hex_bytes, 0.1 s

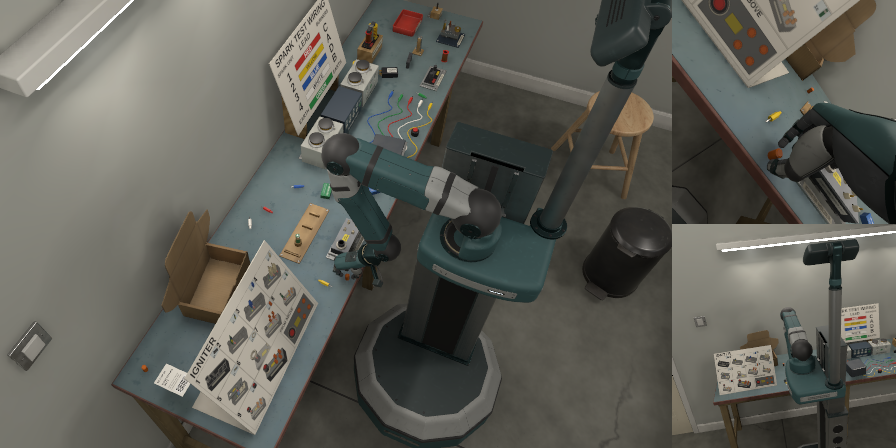R 28 1590 917, 3 99 10, -97 0 23, 12, tips 15 27 124, 15 66 125, 7 43 74. Base. Camera 1614, 0 82 57, 100 0 0

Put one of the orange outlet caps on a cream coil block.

800800800800800800E9C80183E8008017D0800800800800800800800
